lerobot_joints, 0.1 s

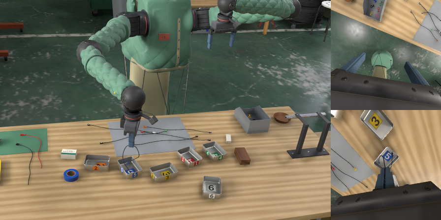R joints 97 41 -93 50 93 -94 -52, 1009 -532 137, 0 0 -100, 88 -48 0, 2. L joints 114 35 -86 112 115 -99 79, 630 45 344, 0 0 -100, 0 -100 0, 110. Torso joints 572. Camera 2277 -999 1123, -77 37 -52, 38 92 8
{"right_j1.pos": 96.7, "right_j2.pos": 41.1, "right_j3.pos": -93.1, "right_j4.pos": 50.1, "right_j5.pos": 92.8, "right_j6.pos": -93.8, "right_j7.pos": -52.4, "right_grip.pos": 2, "left_j1.pos": 114.2, "left_j2.pos": 35.0, "left_j3.pos": -85.6, "left_j4.pos": 111.5, "left_j5.pos": 114.9, "left_j6.pos": -99.1, "left_j7.pos": 79.3, "left_grip.pos": 100, "t1.pos": 572.3}

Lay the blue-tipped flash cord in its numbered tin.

{"right_j1.pos": 95.6, "right_j2.pos": 41.3, "right_j3.pos": -94.4, "right_j4.pos": 50.4, "right_j5.pos": 93.6, "right_j6.pos": -91.8, "right_j7.pos": -24.4, "right_grip.pos": 4, "left_j1.pos": 114.2, "left_j2.pos": 35.0, "left_j3.pos": -85.6, "left_j4.pos": 111.5, "left_j5.pos": 114.9, "left_j6.pos": -99.1, "left_j7.pos": 79.3, "left_grip.pos": 100, "t1.pos": 572.7}
